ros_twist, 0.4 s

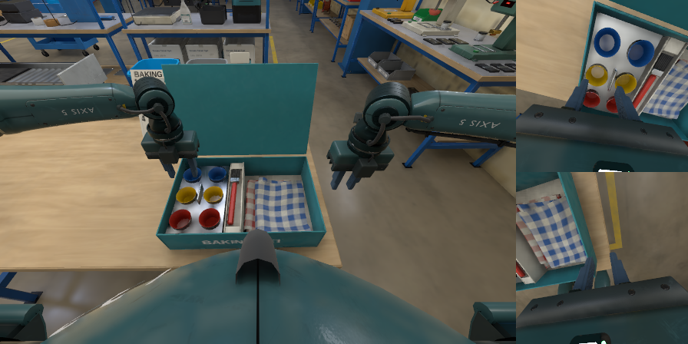R 397 -209 176, 1 1 -100, 2 -100 -1, 29. L 445 200 163, 0 3 -100, 7 -100 -3, 49. Base. Head 0 49. Camera 107 -1 550, 66 0 -75, 0 -100 0

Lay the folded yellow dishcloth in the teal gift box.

right_twist: {linear: {x: 0.000, y: 0.000, z: 0.000}, angular: {x: 0.00, y: 0.00, z: 0.00}}
right_gripper: {position: 0.029}
left_twist: {linear: {x: 0.000, y: 0.000, z: 0.000}, angular: {x: 0.00, y: 0.00, z: 0.00}}
left_gripper: {position: 0.049}
cmd_vel: {linear: {x: -0.004, y: 0.059}, angular: {z: 0.005}}
head: {pan: 0.00, tilt: 0.00}
